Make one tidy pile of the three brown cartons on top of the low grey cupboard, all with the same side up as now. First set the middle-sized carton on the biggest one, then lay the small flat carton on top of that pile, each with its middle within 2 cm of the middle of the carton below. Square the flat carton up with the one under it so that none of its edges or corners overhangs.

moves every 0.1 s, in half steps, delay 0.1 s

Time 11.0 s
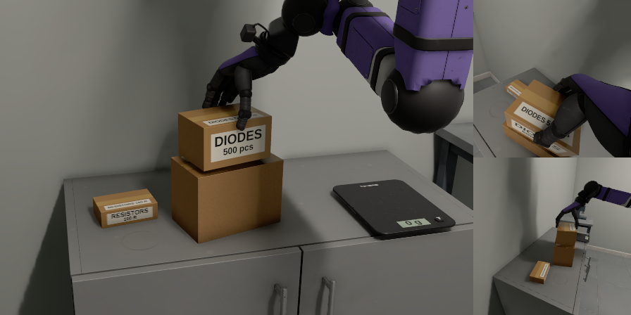C521 R495581513475595483445500584092t515496623i521604618m504603623r488605619l472603597e558550436

R509504511i500491503m501488501
R508506510
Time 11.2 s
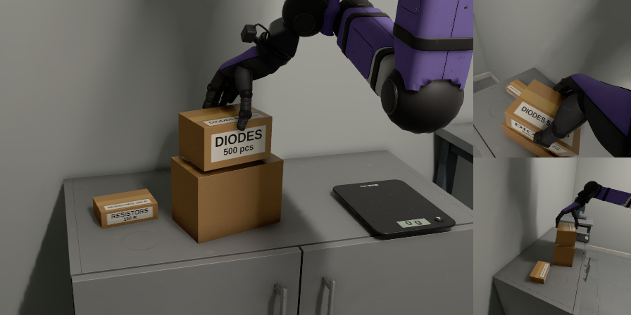C521 R496582514475595483445500584092t515496623i521604618m504603623r488605619l472603597e558550436

R503510503t499521501i500493502m501491501r500496501
R499510498t500507501i500498501m500497501r500498500
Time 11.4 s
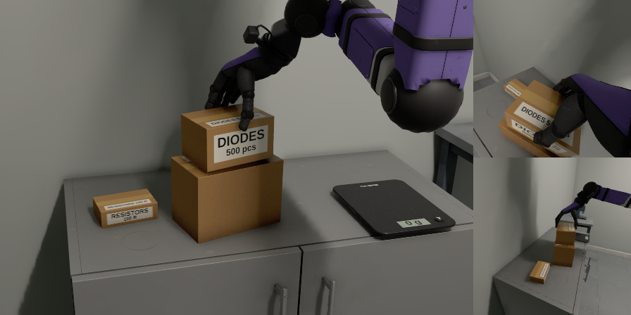C521 R497583514474595483445500584093t515496623i521604618m504603623r488605619l472603597e558550437

R500506500t500499500i500501499m500501500r500501500l500501500
Rt500498499i500502498m500502499r500502500l500502498
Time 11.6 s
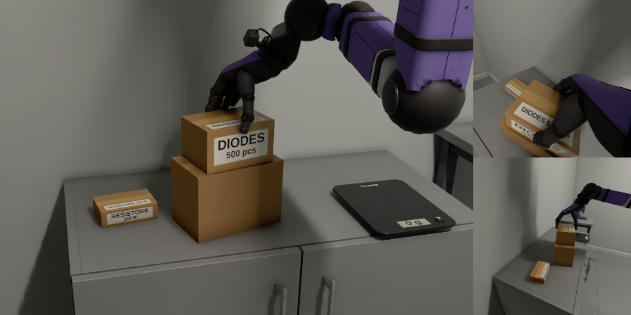C521 R497584514474595483445500584093t515495623i521605618m504604623r488605618l472603597e558550436

Rt500498499i500504497m500503498r500504499l500504497
Rt500498498i500504497m500504498r500504498l500504497
